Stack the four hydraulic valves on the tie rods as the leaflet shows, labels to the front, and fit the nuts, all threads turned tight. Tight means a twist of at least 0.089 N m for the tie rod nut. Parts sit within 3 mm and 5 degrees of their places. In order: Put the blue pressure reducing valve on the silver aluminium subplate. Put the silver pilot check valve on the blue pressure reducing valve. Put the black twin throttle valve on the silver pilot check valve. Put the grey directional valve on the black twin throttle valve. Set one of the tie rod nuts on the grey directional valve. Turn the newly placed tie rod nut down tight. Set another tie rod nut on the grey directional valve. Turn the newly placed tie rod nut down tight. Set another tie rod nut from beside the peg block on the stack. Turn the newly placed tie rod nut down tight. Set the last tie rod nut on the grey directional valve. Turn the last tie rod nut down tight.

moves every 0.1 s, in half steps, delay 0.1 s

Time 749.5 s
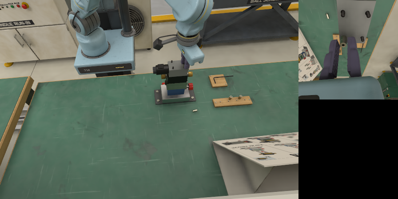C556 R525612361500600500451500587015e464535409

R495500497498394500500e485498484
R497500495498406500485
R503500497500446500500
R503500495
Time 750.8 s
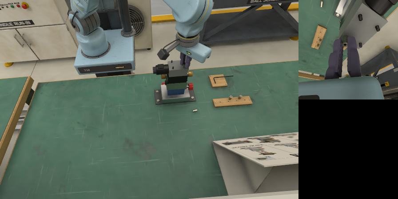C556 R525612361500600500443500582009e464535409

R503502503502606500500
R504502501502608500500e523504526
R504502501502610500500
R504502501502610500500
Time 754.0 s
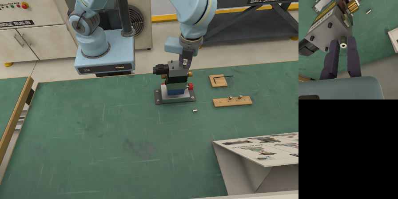C556 R528612360500600500600500501015e478540421

R496500507498388500500
R496498507498388500500
R496498507498388502500
R495500505498386502500
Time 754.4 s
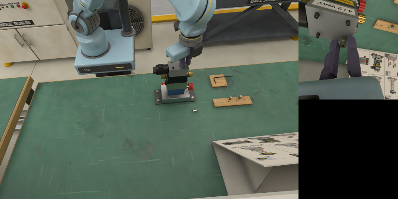C556 R527612361500600500572500569015e472537416

R493500503500388500500
R493500503500390500500
R494500501498394500500e482494488
R494498501498392500500
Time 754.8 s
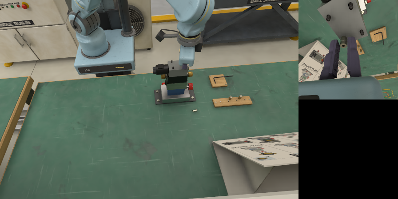C556 R526612362500600500497500600015e467535412

R492500498500396500485
R495500495500434500500
R501500496500478500500
R502500500
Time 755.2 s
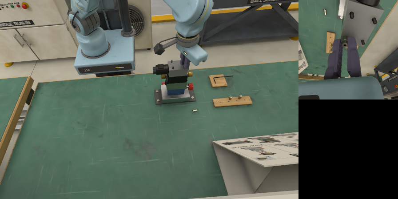C556 R525612361500600500449500586010e464535409

R502500500500500500500
hold
hold
R503500503500546500500
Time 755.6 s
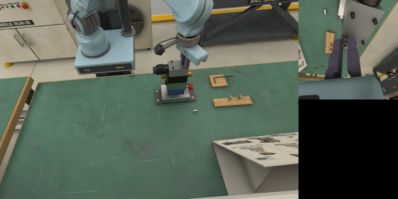C556 R525612361500600500452500588009e464535409

R505502503502590500500
R506502501502604500500
R506502501502604500500
R506502499500606500500e524506524
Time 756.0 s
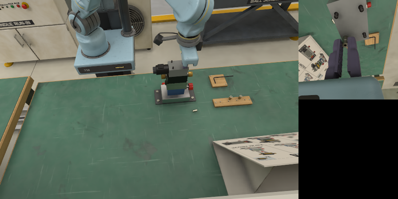C556 R526612361500600500528500596009e468536412

R506502499500606500500
R503502497502606500500
R501502494502606498500
R497502493500604500500
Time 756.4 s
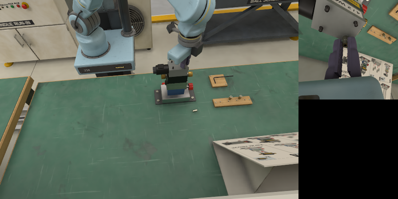C556 R527612360500600500583500556009e472537417

R495502493500602500500e524508522
R491502494502590500500
R489502495502578500500
R487502495502572502500
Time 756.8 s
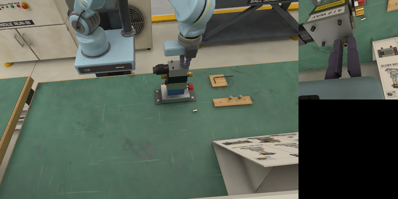C556 R527612360501600500600499492009e476538421

R486502497502570502500
R486502499502570502500
R485504501501568504500
R485504501501570504500e520512519
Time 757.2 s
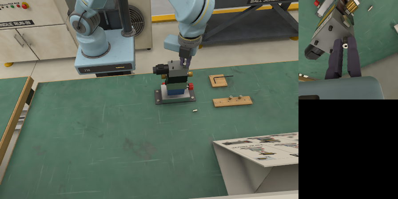C556 R527612360502600499583498444009e479540424

R485504503503570503500e522512521
R485504505503570503500
R486504507503572503500
R488504510503570503500
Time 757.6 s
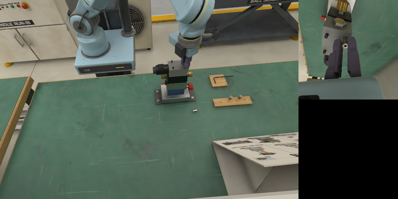C556 R527612359502600499544498410010e484542427

R489504512503570503500
R491504512505570503500
R495504515506568501500
R497504514504568501500
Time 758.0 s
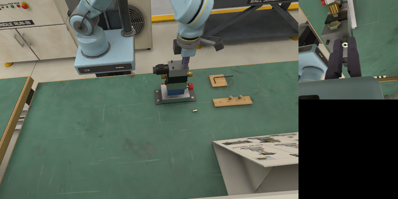C556 R526612359501600499494499400009e488546430

R501504515504570501500
R503504515504570501500
R505504513504562501500e524526520
R505504513502538498500
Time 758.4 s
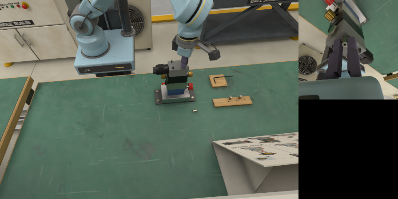C556 R525612359500600499446499416009e493550434

R508504512502514498500
hold
R508504512
hold
R505504505
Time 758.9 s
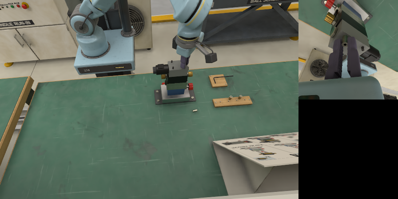C556 R525612359500600499440499420009e493551434

R502504500
R501504496
R501504496502490500510
R503504495500450500506
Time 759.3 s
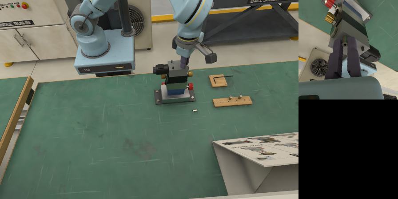C556 R525612359500600500447500415014e493551433

R506504493500408500500
R505498497498388500500
R506498499498386500500
R508498502500386500500
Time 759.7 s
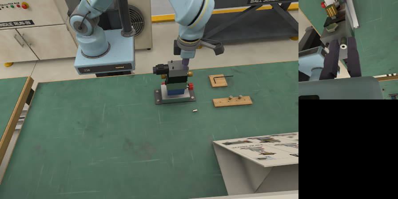C556 R526612358500600500527500404015e486545428

R508498502500384500500
R507498506500384500500e476484480
R505500507500392500485
R501500504500434500500
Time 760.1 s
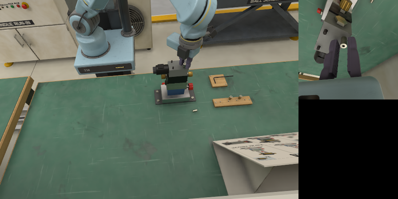C556 R528612359500600500585500448015e480541423

R496500501500478500500
hold
R500500500
hold
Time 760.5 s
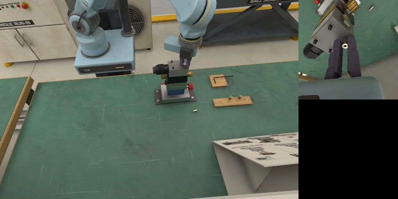C556 R527612359500600500590500456009e479540422

hold
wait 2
R498500500500528500500
R496500499500556500500
R493500503500566500500
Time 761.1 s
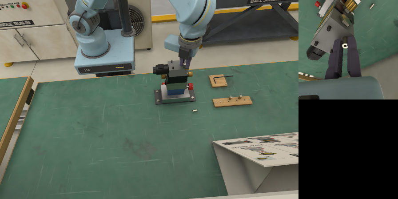C556 R527612359500600500579500439009e481541424

R491500504500566500500
R490500506502568500500
R488500508504568501500
R488500510503568503500e520512523
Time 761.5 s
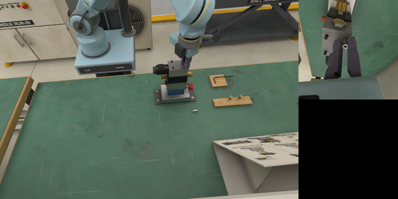C556 R527612359501600499541499409010e483542427

R489500512503568503500
R493500513504566501500
R495500515504566501500
R497502514504566501500
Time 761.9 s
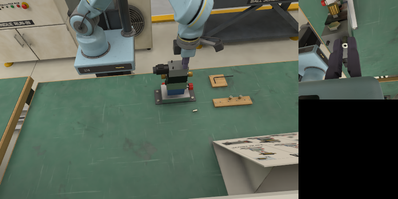C556 R526612359501600499492499400009e488546431

R501502515504566501500
R503502515504566501500
R505502513504562501500
R505502513502540498500
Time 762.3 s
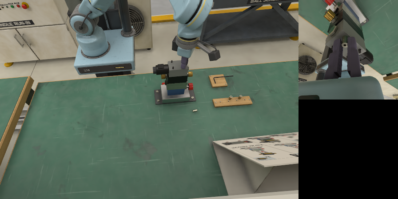C556 R525612359499600499443499418009e492550433

hold
hold
R505502505
R502502500
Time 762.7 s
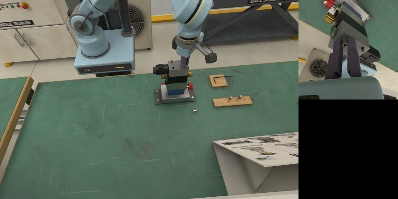C556 R525612359500600499441499419009e493550434

R500502498
R499502496502492500510
R503504495500452500506
R505504495500408500500e478480479
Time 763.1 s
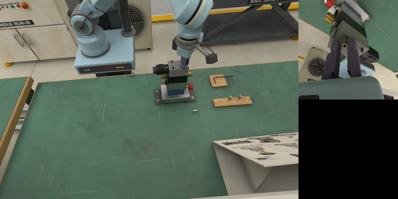C556 R525613358500600500454500411019e491549432

R506500499500388500500
R508500500500386500500
R508500502498384500500
R508500502498386500500
